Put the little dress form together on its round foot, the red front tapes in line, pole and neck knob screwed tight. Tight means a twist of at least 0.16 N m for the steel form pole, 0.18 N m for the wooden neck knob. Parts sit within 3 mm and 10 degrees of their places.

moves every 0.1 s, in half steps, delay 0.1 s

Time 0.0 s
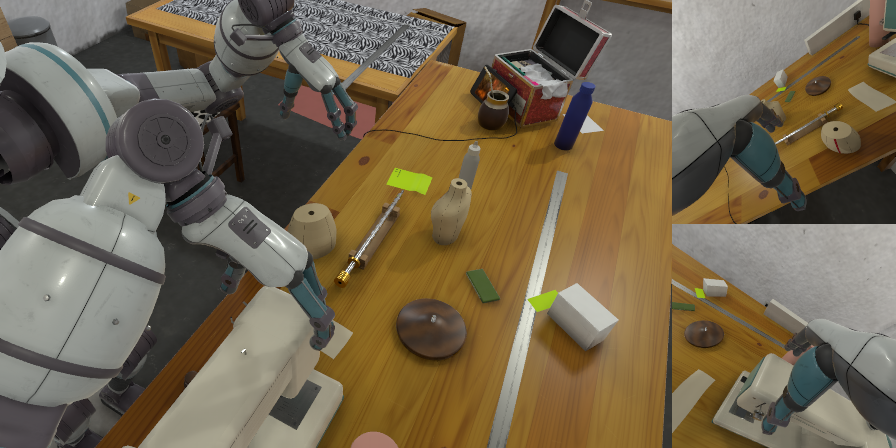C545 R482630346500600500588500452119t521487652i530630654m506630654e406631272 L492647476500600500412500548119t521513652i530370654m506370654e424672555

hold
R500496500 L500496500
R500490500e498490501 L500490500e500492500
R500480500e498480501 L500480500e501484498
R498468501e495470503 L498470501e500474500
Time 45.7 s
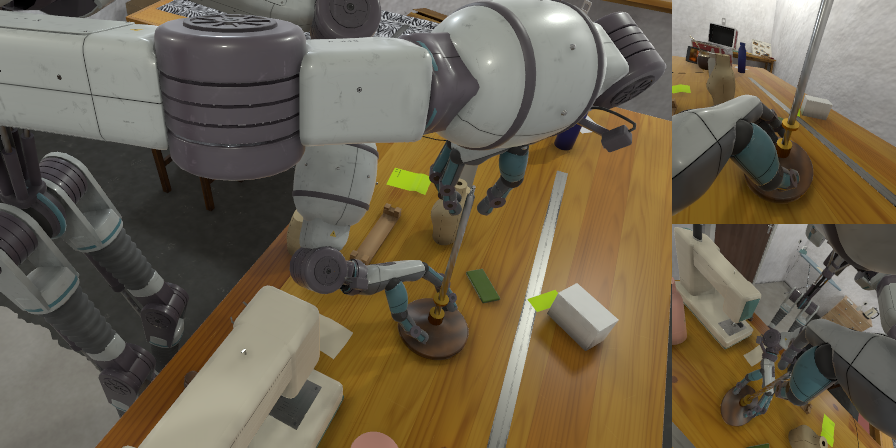C545 R552620386501600502400501498022t522537653i530579655m506579654e481551345 L549698386559569458432515428064t523485653i530400655m506400654e506592472

R502500499498456501500
R502500499 Lm499502500
R500506500498496501500 Lt491505500
hold
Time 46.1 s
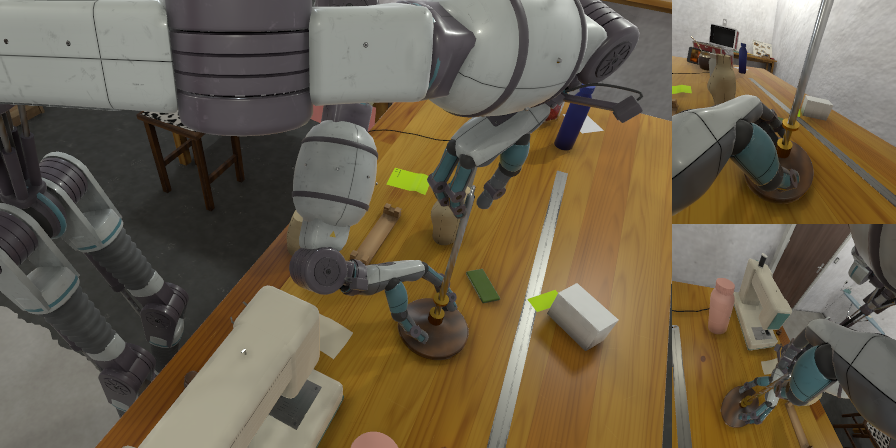C545 R552620386500600501404500472022t522537653i530579655m506579654e481549348 L549698386559569459432515428064t523485653i530400655m506400655e506592472

Ri500499500
R504502499t500503500i500496500m500496500
R505502497500502500500t500504500i500495500m500495500
R505502497t500504500i500495500m500495500
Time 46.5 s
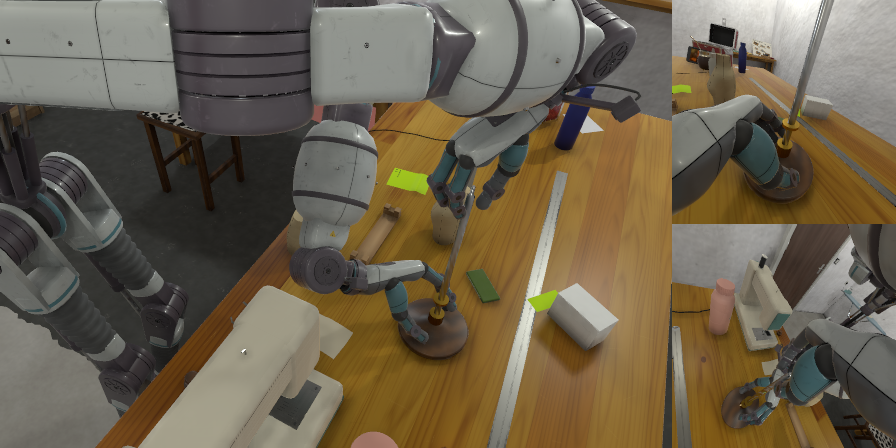C545 R552620386500600500404500472018t522538653i530577655m506577654e482549349 L549698386559569458432514428064t523484654i530400655m506400655e506592472

R505502497500504500500t500504500i500495500m500495500
R504502499500506500500t500504500i500495500m500495500 Lt490506499m499502499
R505502497500510500500t500504500i500495500m500495500
R505502497500522500500t499504500i500494500m500495500
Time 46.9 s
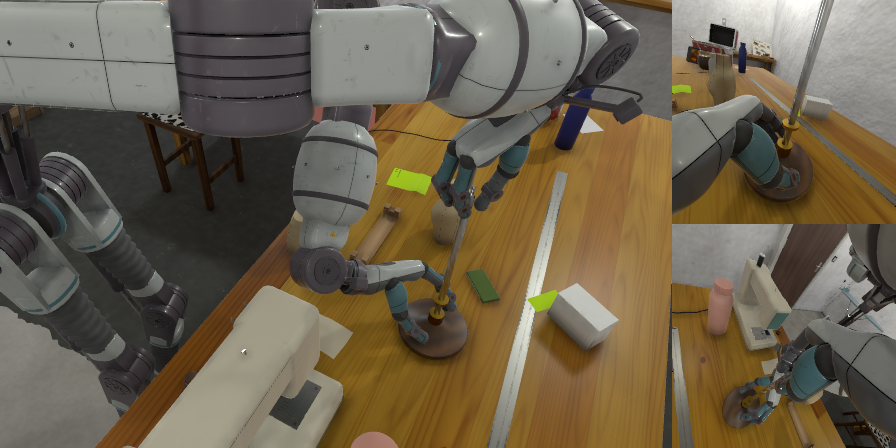C545 R552620386500600500403500475007t522543653i530571655m506571655e482549349 L549698386559569458432514428064t523484654i530400655m506399654e506592472

R503502497500540500500t499504500i500494500m500500499e499506487
R501504496500566500500t500504500m500500499
R499504496502590501500t500504499i500496499m500496499e486512446
R499504496502604499500t501511496i499493497m500492498
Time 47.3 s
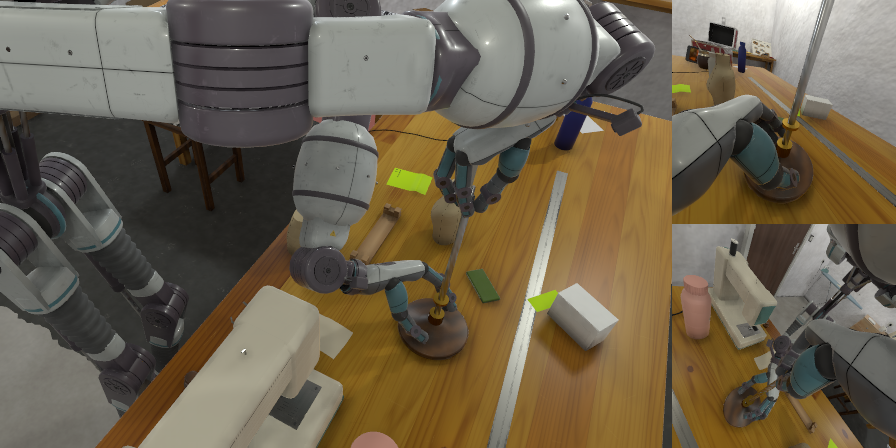C545 R552620386500600499400501503001t521547653i530565655m506572655e481551346 L549698386559569458432514428064t523484653i530400655m506399654e506592472

R499502498502608499500t502518493i499489495m501490496e464500403 Lt490506499
R498504499504608501500t502518493i499489495m501489495
R500502500504608499500t503518493i500489495m501490496e444486385
R501502502504608499500
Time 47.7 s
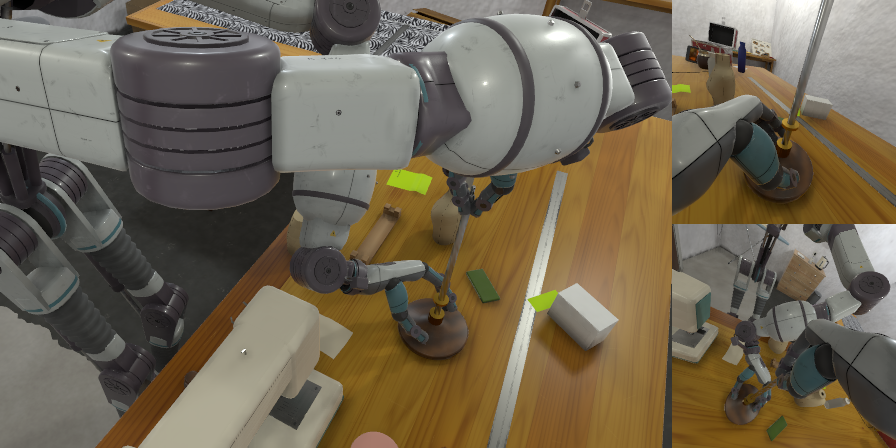C545 R551620386500600498437501578000t521550652i530562654m505570655e472550322 L549698386559569458432514428064t522484653i530400655m506399654e506592472

R501500502505608497500e430466392 Lm499503501
R501500502505606497500
R503498505505602497500e437436429
R504498507505594497500
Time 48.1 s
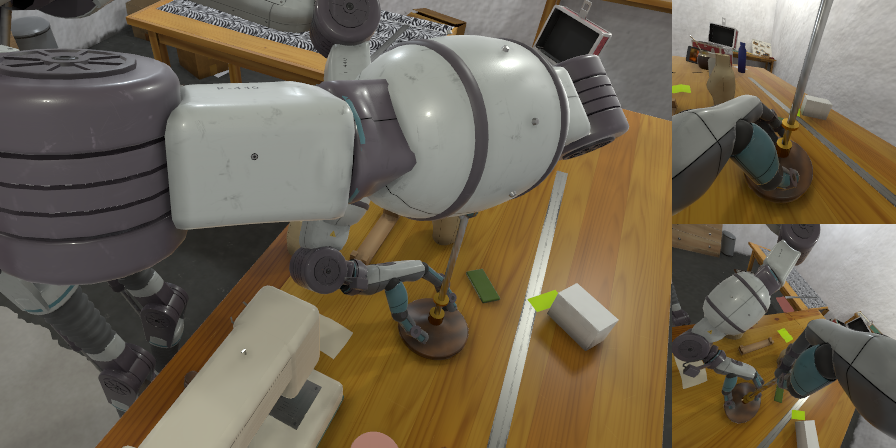C545 R551620386499600498500502600000t521551652i531559652m506566654e461544307 L549698386559569458432514428064t522484653i530400655m505399655e506592472

R504498507503584497500e462404487
R506498508503578497500
R507498506502570499500t504517494 Lt490507499m500504499
R507498506501558498500e496382569
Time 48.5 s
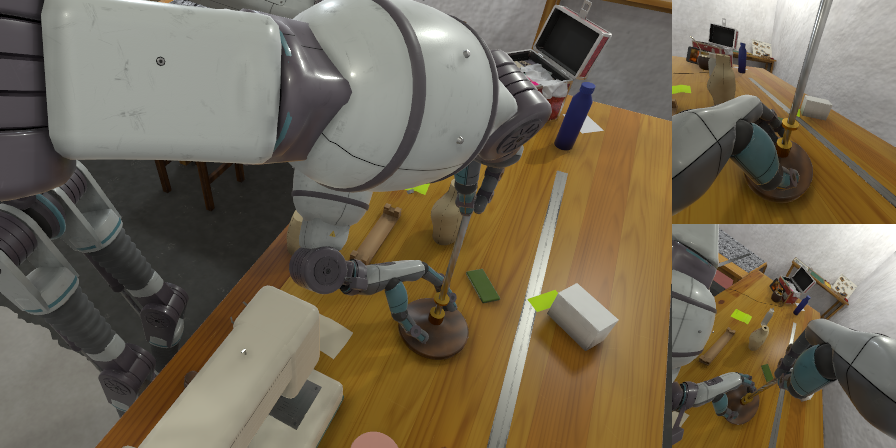C545 R551620387499600500565501576000t520551652i531559652m506566654e453518307 L549698386559569458432514428064t522484653i530400655m505399655e506592472

R505498504501538498500
R506498502 Lt490507499
R509498498500504500500
R509498498
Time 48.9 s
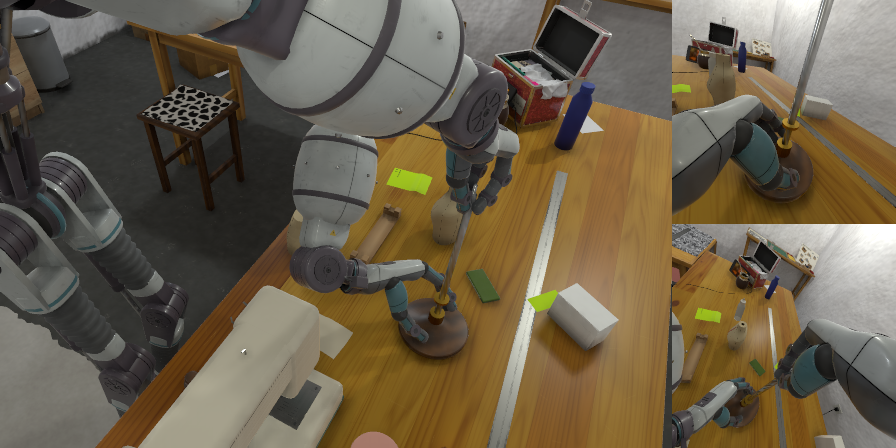C545 R551620387500600500580500559000t519550652i531558652m506567654e453507314 L549698386559569458432514428064t522484653i530400655m506399655e506592472

hold
hold
Rt505513495i499496498m501496497
R506498502500498500500t504501499i500508501m500504499e500510492
